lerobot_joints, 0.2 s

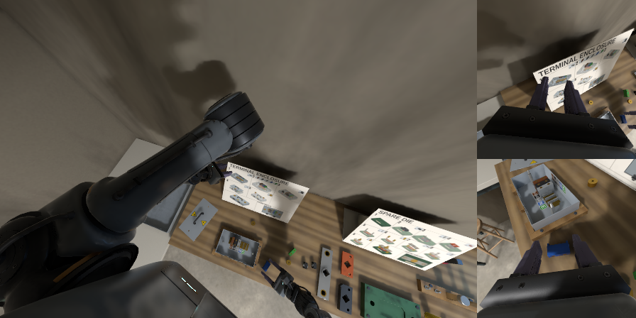R joints 22 45 -110 72 11 25 -158, 167 -180 36, 6 78 -63, 100 -8 0, 60. L joints 97 -19 147 129 73 -58 -49, 396 231 337, 61 -25 -75, -36 -93 1, 32. Torso joints 757. Base. Camera 210 35 1018, 35 24 -90, 57 -82 0
{"right_j1.pos": 21.7, "right_j2.pos": 45.4, "right_j3.pos": -109.7, "right_j4.pos": 72.5, "right_j5.pos": 10.6, "right_j6.pos": 24.6, "right_j7.pos": -157.9, "right_grip.pos": 64, "left_j1.pos": 97.3, "left_j2.pos": -18.6, "left_j3.pos": 146.7, "left_j4.pos": 128.7, "left_j5.pos": 73.3, "left_j6.pos": -57.8, "left_j7.pos": -49.4, "left_grip.pos": 34, "t1.pos": 757.1, "forward.pos": 0.0, "left.pos": 0.0, "turn_left.pos": 0.0}

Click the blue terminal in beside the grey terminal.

{"right_j1.pos": 20.3, "right_j2.pos": 43.0, "right_j3.pos": -109.2, "right_j4.pos": 68.2, "right_j5.pos": 11.3, "right_j6.pos": 26.1, "right_j7.pos": -157.4, "right_grip.pos": 64, "left_j1.pos": 97.3, "left_j2.pos": -18.6, "left_j3.pos": 146.7, "left_j4.pos": 128.7, "left_j5.pos": 73.3, "left_j6.pos": -57.8, "left_j7.pos": -49.4, "left_grip.pos": 34, "t1.pos": 757.1, "forward.pos": 0.0, "left.pos": 0.1, "turn_left.pos": 0.0}
